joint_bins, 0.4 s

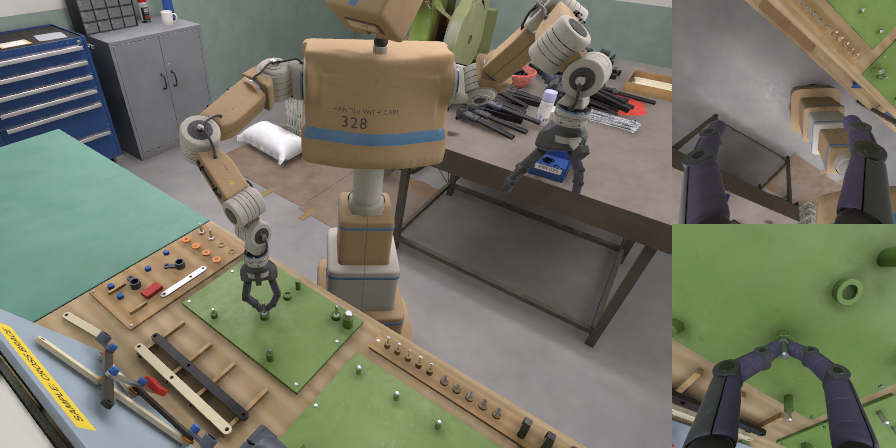R joints 77 38 -108 84 -55 -11 38, 426 -303 39, 13 4 -99, -11 99 3, 3, tips 0 -10 145, 0 10 146. L joints 142 14 -146 72 -74 58 -140, 446 309 434, 0 0 -100, 0 -100 0, 126, tips 0 75 146, 0 -74 147. Torso joints 598. Base. Camera 1176 -151 900, -79 3 -61, 2 100 3

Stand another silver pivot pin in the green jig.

131 106 126 88 110 159 117 0 128 128 128 128 128 128 128 128 128 129 128 128 128 255 128 128 128 128 128 128 128 128 128 128
